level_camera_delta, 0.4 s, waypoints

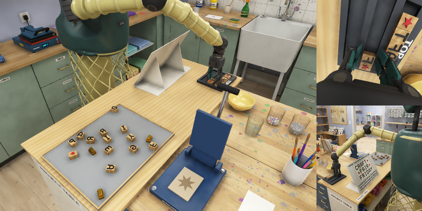R 352 733 1213, 0 100 0, 76 0 -65, 47. Base. Camera 770, 0 62 79, 100 0 0

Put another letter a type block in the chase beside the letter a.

R500480500500500499490 B500500500
